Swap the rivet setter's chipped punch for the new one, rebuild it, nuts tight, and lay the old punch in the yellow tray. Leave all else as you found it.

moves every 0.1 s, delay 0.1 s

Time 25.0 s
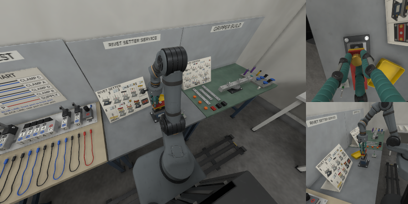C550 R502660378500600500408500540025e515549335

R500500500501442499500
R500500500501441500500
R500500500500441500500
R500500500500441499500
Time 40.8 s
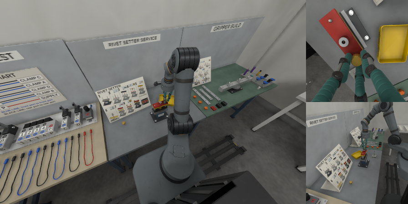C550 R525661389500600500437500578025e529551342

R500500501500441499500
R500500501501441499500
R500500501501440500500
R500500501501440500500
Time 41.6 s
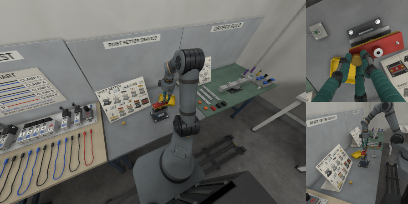C550 R525661389500600500437500422025e533552341

R500500501501441500500
R500500501501442500500
R500500501501442499500
R500500501501441499500
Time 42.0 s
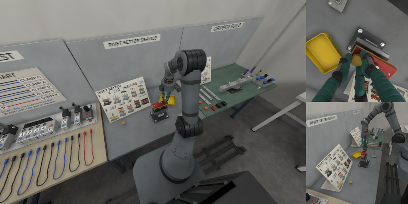C550 R525661389500600500521500402025e535553341

R500500501501445500510
R500500501501466500500
hold
hold
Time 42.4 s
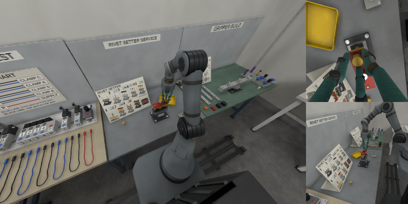C550 R525661389499600500575500434033e536554341

R500500499500504500500
R500500499500525500500
R500500500500547500500
R500500500500557500500
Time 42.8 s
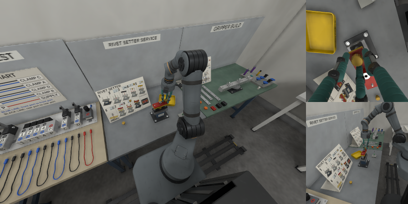C550 R525661389500600500556500417035e536553341

R500500500500559500500
R500500500500559501500
R500500500500558501500
R500500500499558500500
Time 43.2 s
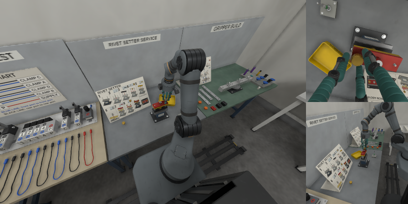C550 R525661389500600501471500404035e534552341

R500500500499558500500e498500501
R500500500500558500500
R500500500500559500500
R500500500500559501500
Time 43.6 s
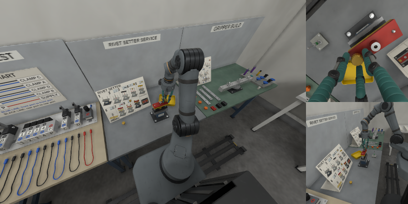C550 R525660389500600500407500462035e532552341

R499500500500558500500
R500500500500558500500
R500500500500558500500
R500500500500558500500
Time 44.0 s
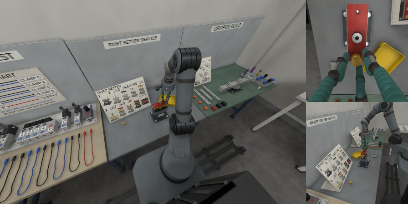C550 R525660389500600500413500549035e530551342

R500500500500559500500
R500500500500558500500
R500500500500558500500
R500500500500558500500
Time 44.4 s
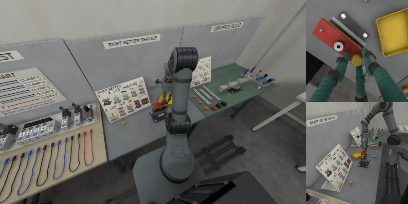C550 R525660389499600500483500599035e527551342

R500500500500559500500e495499500
R500500500500559499500
R501500500500558500500
R500500500500558500500
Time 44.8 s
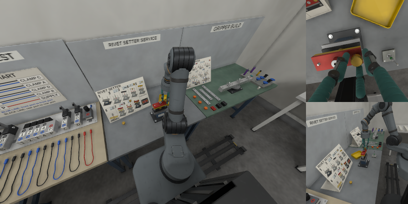C550 R525661389500600500566500575035e525551342

R500500500500554500482
R500500500500534500500
hold
hold
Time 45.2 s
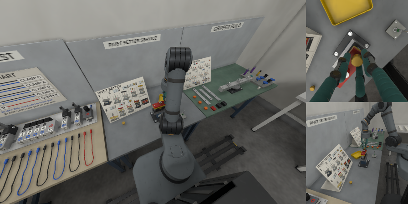C550 R525661389499600500598500521027e522551341

hold
hold
hold
hold
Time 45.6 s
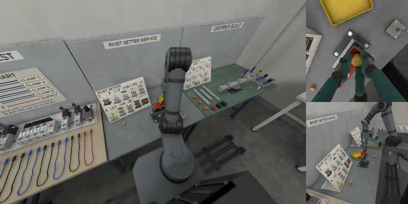C550 R525661389500600500598500521026e522551341

R500499501500496499500
R500499501500476499500
R500499501500453499500
R500499501500443499500
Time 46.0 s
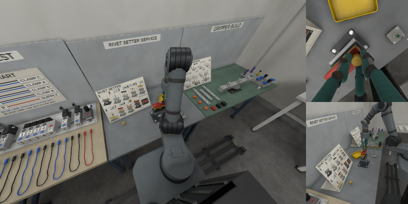C550 R525661389500600500589500545025e522551342

R500499501500441499500
R500499501500441499500e511500499
R500499501500440500500
R500499501500441500500
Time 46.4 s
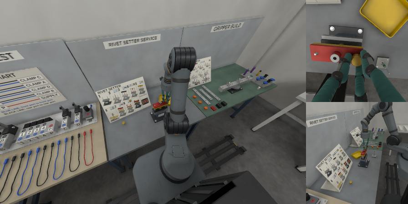C550 R525661389500600500522500598025e526551342

R500499501501441500500
R500499501501441500500
R500499501500441500500
R500499501501441500500
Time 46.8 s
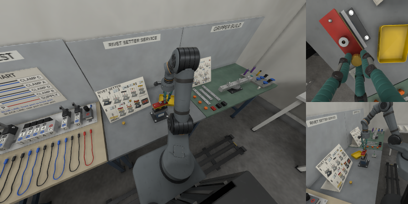C550 R525661389500600500437500578025e529551341

R500499501501441500500
R500499501501441499500
R500499501501441499500
R500499501501442500500
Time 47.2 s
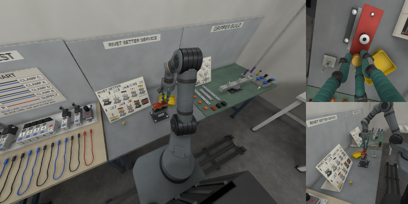C550 R525661388500600500401500511025e531552341

R500499501501442500500
R500499501501441499500
R500499501501441499500
R500499501501442500500
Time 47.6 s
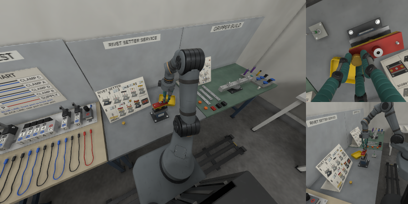C550 R525660389500600500438500422025e533552341

R500499501501442500500
R500499501501441499500
R500499501501441499500
R500499501501442500500
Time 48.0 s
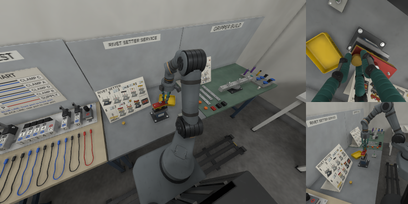C550 R525660388500600499522500402025e535553341

R500499501501446500500
R500499501501466500500
R500499501501488500500
hold
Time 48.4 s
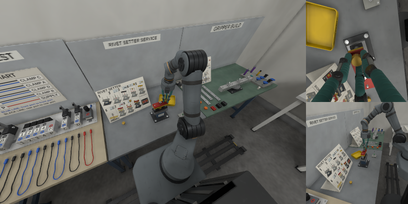C550 R525660388500600499575500434025e536554341

hold
R500499501501500500510
hold
hold
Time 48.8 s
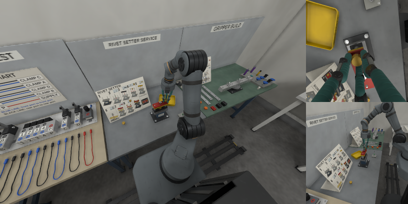C550 R525660389500600500576500435028e536554341

hold
R500501499500504500500
R500501499500525500500
R500500500500547500500
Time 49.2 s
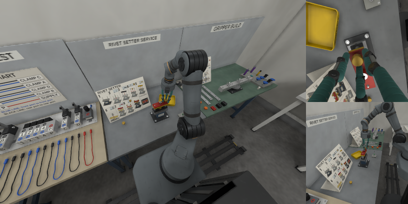C550 R525660389500600500571500429036e536553341

R500500500500557500500
R500500500500559500500
R500500500500559501500
R500500500500558501500
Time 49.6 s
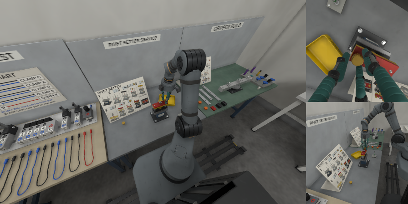C550 R525660389500600500493500400036e534553341

R500500500500558500500
R500500500499559500500e498500501
R499500499500558501500
R500500499500558501500
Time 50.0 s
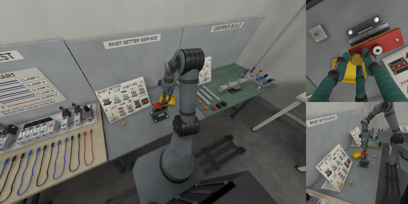C550 R526660389500600500418500443036e533552341

R500500500500559500500
R500500501500559500500
R500500500500558500500
R501500500500558500500
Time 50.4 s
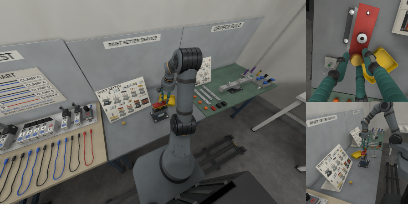C550 R525660389500600500404500528036e531551341

R500500500500558500500
R500500500500558500500
R500500500500558500500
R500500500500559500500
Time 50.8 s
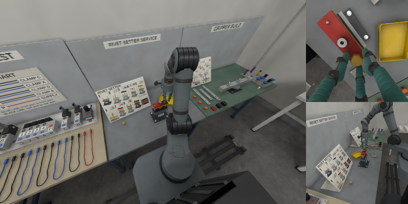C550 R526660389500600500462500592036e528551341

R500500500500558500500e496499500
R500500500500558500500
R501500499500558500500
R500500499500558500500
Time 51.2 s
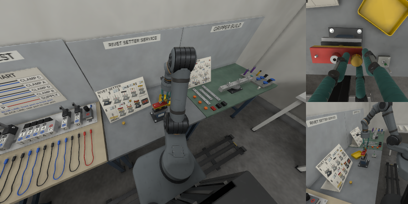C550 R525661389500600500548500588036e526551342

R499500500500558500500
R500500501500554500481
R500500500500534500500
hold
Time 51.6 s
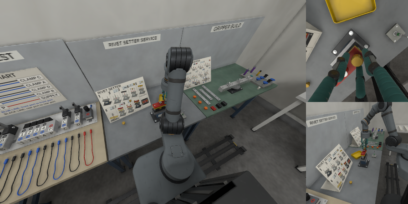C550 R525660389500600500597500525034e523551341

hold
R500499501500500499500
hold
hold
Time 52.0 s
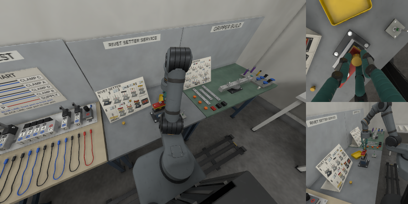C550 R525661388500600500598500520026e522551341

hold
R500499501500495500500
R500499501500475500500
R500499501500453500500
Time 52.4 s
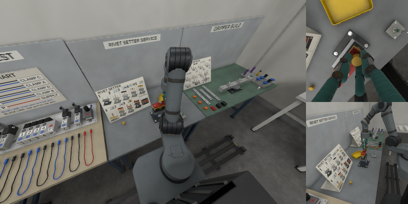C550 R525661389500600500596500528025e522551341

R500499501500443500500
R500499501500441500500
R500499501500441499500
R500499501500440499500e510500499
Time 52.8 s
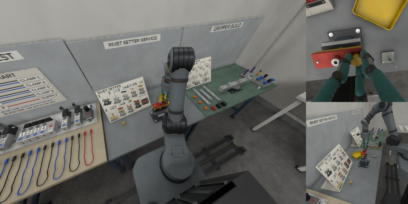C550 R525660389500600500543500590025e524551342

R500499501500441500500
R500499501500441500500
R500499501501441500500
R500499501501441500500
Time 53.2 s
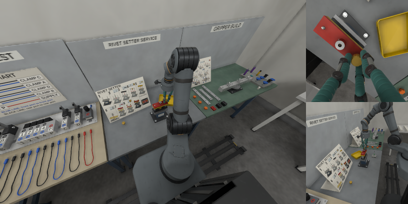C550 R525660389500600500456500590025e528551341

R500499501501441500500
R500499501501441500500
R500499501501442499500
R500499501501442499500
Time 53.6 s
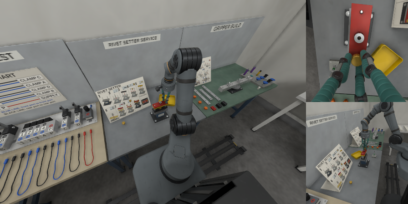C550 R525660388500600500405500532025e531551341

R500499501501441500500
R500499501501441500500
R500499501501442500500
R500499501501442500500
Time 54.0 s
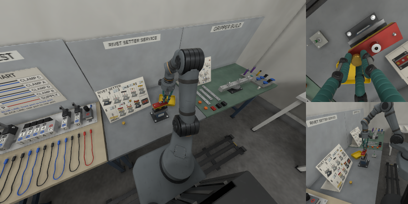C550 R525660388500600500422500437025e533552341

R500499501501441500500
R500499501501441500500
R500499501501442500500
R500499501501442500500
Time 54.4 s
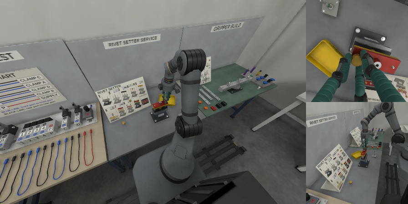C550 R525660389500600499500499400025e535553341

R500499501501442500500
R500499501501446500510
R500499501501466500500
R500499501501488500500
